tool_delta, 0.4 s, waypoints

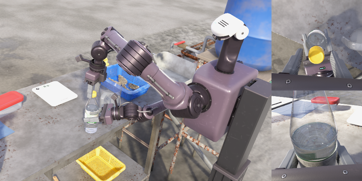R -129 789 1062, -96 27 6, 6 0 100, 60. L -110 657 1061, -8 100 3, 37 1 93, 54. Camera 873, 6 51 86, 99 -12 0

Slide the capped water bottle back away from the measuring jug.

R501500499500500500495 L499499499500543500500
